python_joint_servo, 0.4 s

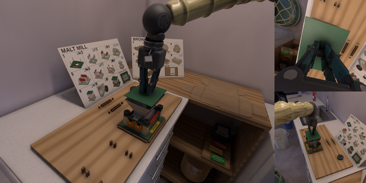R joints 138 32 46 105 -53 -70 141, 708 -139 1105, 0 0 -100, 100 -1 0, 18. Torso joints 611. Base. Camera 519 312 1363, 40 -77 -50, -86 -50 9
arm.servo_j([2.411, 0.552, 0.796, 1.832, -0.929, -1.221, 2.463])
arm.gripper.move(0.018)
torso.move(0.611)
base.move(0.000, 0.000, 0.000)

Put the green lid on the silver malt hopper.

arm.servo_j([2.407, 0.554, 0.790, 1.840, -0.934, -1.206, 2.466])
arm.gripper.move(0.000)
